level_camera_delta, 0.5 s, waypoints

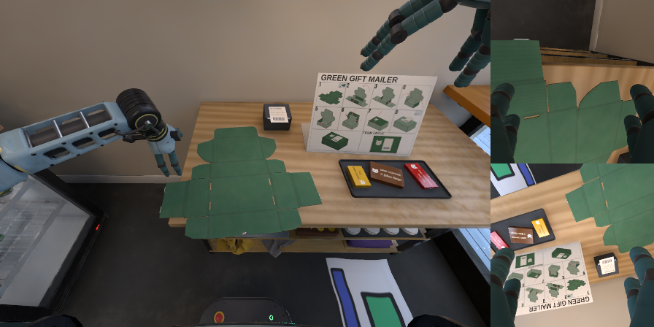R 258 120 300, 0 97 22, -96 -6 27, 112, tips 19 -66 131, 19 66 131, -19 66 131, -19 -66 131. L -228 437 409, -4 94 34, -9 -34 94, 112, tips 19 66 131, 19 -66 131, -19 -66 131, -19 66 131. Base. Head 0 50. Camera 1379, 0 77 64, 100 0 0

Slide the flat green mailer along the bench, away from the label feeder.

R596597617562537517500i500500500m500500500 L501500500r500500500 B500500500 E500500
